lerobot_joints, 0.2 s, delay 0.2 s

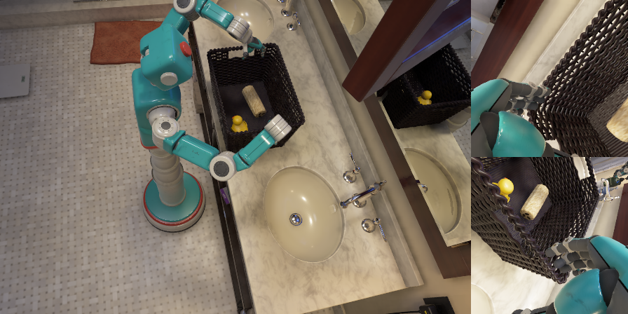R joints 87 46 -42 77 92 -103 -56, 392 -202 731, 23 -16 -96, 13 98 -13, 54, tips 9 -1 82, 14 63 83, -2 62 83, -10 63 80, -19 64 70. L joints 138 39 -116 97 92 -73 61, 398 134 745, -4 3 -100, -99 -12 3, 63, tips 10 8 81, 14 -69 82, 3 -70 82, -8 -70 80, -18 -69 67. Torso joints 426. Camera 63 -691 1679, 17 41 -90, 97 -21 9
{"right_j1.pos": 87.2, "right_j2.pos": 46.0, "right_j3.pos": -42.2, "right_j4.pos": 76.9, "right_j5.pos": 92.1, "right_j6.pos": -103.2, "right_j7.pos": -56.2, "right_grip.pos": 85, "right_thumb_x.pos": 9.4, "right_thumb_y.pos": -0.8, "right_thumb_z.pos": 81.7, "right_index_x.pos": 13.9, "right_index_y.pos": 63.0, "right_index_z.pos": 82.6, "right_middle_x.pos": -1.9, "right_middle_y.pos": 62.4, "right_middle_z.pos": 82.5, "right_ring_x.pos": -9.8, "right_ring_y.pos": 62.5, "right_ring_z.pos": 80.1, "right_little_x.pos": -18.8, "right_little_y.pos": 63.8, "right_little_z.pos": 70.2, "left_j1.pos": 137.6, "left_j2.pos": 39.2, "left_j3.pos": -116.4, "left_j4.pos": 96.9, "left_j5.pos": 92.0, "left_j6.pos": -73.4, "left_j7.pos": 60.6, "left_grip.pos": 100, "left_thumb_x.pos": 10.2, "left_thumb_y.pos": 7.9, "left_thumb_z.pos": 81.1, "left_index_x.pos": 14.1, "left_index_y.pos": -69.0, "left_index_z.pos": 82.3, "left_middle_x.pos": 2.5, "left_middle_y.pos": -70.2, "left_middle_z.pos": 82.4, "left_ring_x.pos": -8.0, "left_ring_y.pos": -69.8, "left_ring_z.pos": 80.2, "left_little_x.pos": -18.4, "left_little_y.pos": -69.0, "left_little_z.pos": 67.4, "t1.pos": 425.7}

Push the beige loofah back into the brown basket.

{"right_j1.pos": 87.2, "right_j2.pos": 46.0, "right_j3.pos": -42.2, "right_j4.pos": 76.9, "right_j5.pos": 92.1, "right_j6.pos": -103.2, "right_j7.pos": -56.2, "right_grip.pos": 85, "right_thumb_x.pos": 9.4, "right_thumb_y.pos": -1.0, "right_thumb_z.pos": 81.7, "right_index_x.pos": 13.9, "right_index_y.pos": 63.1, "right_index_z.pos": 82.9, "right_middle_x.pos": -2.4, "right_middle_y.pos": 61.3, "right_middle_z.pos": 82.3, "right_ring_x.pos": -9.0, "right_ring_y.pos": 63.1, "right_ring_z.pos": 80.0, "right_little_x.pos": -19.1, "right_little_y.pos": 63.6, "right_little_z.pos": 70.5, "left_j1.pos": 137.3, "left_j2.pos": 38.9, "left_j3.pos": -116.4, "left_j4.pos": 96.3, "left_j5.pos": 92.0, "left_j6.pos": -73.3, "left_j7.pos": 60.4, "left_grip.pos": 100, "left_thumb_x.pos": 9.5, "left_thumb_y.pos": 7.8, "left_thumb_z.pos": 81.6, "left_index_x.pos": 14.0, "left_index_y.pos": -68.5, "left_index_z.pos": 82.8, "left_middle_x.pos": 2.6, "left_middle_y.pos": -69.7, "left_middle_z.pos": 82.4, "left_ring_x.pos": -8.2, "left_ring_y.pos": -69.7, "left_ring_z.pos": 80.2, "left_little_x.pos": -18.3, "left_little_y.pos": -69.2, "left_little_z.pos": 67.5, "t1.pos": 425.7}
